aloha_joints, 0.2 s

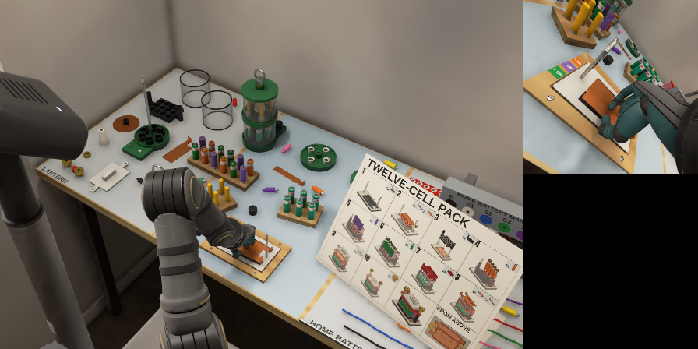R joints -51 33 -21 124 -118 12 152, 442 172 834, -1 -2 -100, 100 -1 -1, 7, tips 15 24 91, 15 50 92, 6 38 53. Torso joints 566. Base. Camera -334 -404 2029, 60 40 -69, 56 -83 0
[-0.888, 0.582, -0.370, 2.172, -2.051, 0.203, 2.647, 0.09, 0.015, 0.024, 0.091, 0.015, 0.050, 0.092, 0.006, 0.038, 0.053, 0.566, 0.000, 0.000, 0.000]

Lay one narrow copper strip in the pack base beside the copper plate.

[-0.888, 0.596, -0.362, 2.169, -2.056, 0.214, 2.645, 0.00, 0.016, 0.032, 0.088, 0.016, 0.043, 0.089, 0.006, 0.038, 0.053, 0.566, 0.000, 0.000, 0.000]
